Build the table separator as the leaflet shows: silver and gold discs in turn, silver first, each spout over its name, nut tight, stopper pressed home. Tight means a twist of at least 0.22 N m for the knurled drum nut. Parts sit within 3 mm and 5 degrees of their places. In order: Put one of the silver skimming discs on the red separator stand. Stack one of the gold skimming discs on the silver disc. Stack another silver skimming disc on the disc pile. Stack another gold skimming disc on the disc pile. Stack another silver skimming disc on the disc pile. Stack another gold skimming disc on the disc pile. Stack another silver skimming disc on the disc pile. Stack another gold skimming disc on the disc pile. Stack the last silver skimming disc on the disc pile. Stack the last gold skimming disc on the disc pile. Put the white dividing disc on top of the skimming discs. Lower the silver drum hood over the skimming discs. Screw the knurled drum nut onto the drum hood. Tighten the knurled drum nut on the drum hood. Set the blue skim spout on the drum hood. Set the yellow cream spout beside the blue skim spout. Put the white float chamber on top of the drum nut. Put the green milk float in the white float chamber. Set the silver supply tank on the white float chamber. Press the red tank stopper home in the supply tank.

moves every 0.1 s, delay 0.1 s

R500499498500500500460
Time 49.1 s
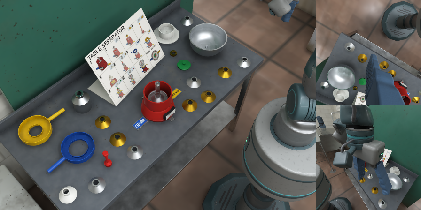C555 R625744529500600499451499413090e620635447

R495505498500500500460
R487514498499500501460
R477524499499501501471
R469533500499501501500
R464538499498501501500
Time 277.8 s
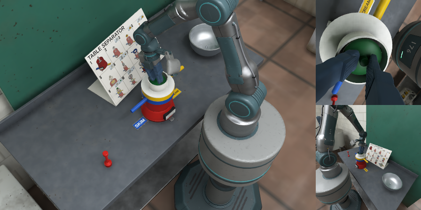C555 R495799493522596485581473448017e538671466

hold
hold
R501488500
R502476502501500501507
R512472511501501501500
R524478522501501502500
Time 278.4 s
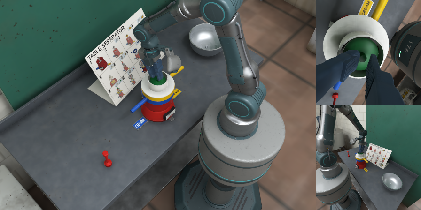C555 R495793494521597486581474447017e541670465

R532489532502502503500
R537499536503503504500
R538504537504503504500
R538506537504503504500
R538507537504503503500
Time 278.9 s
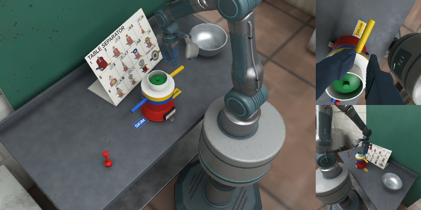C555 R513791511514598489580482443024e553666465

R538507537504503503500
R538509537504502503500
R538511536504502502500
R537514536503502502500
R536515536503502502500
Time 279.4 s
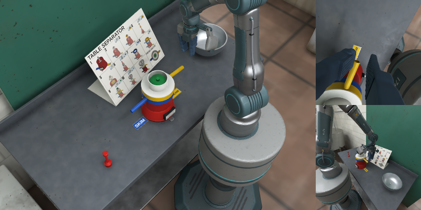C555 R533796531507600493578490438024e560667472

R536517535503502502500
R536518534504502502500
R536519534504502502500
R535520534504503502500
R535521534504503503500
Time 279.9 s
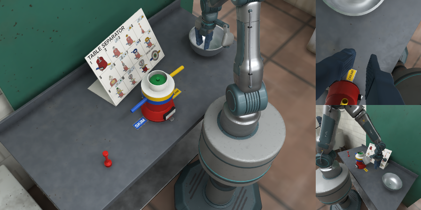C555 R552806550501600497576497435024e565672486

R535522534504502503500
R535522534504502502500
R534523533504503502500
R533523532504503502500
R532523531504502502500
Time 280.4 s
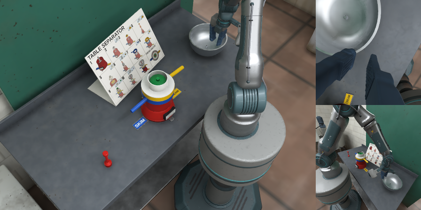C555 R570818568496600503573505431024e573680503

R526520525503501502500
R520515518502501501500
R511507509502501500500
hold
hold
